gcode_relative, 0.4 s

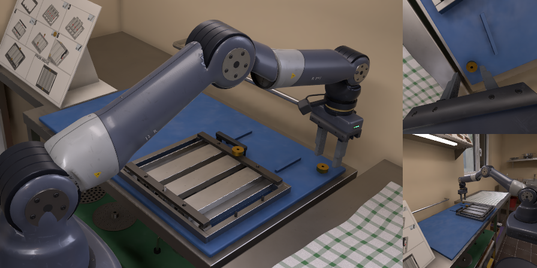R 705 -117 61, 0 0 -100, 17 99 0, 46. Base. Camera -200 -623 694, 60 61 -51, 73 -68 5

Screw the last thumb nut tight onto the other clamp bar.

G91 G1 X-0.8 Y3.9 Z-12.0
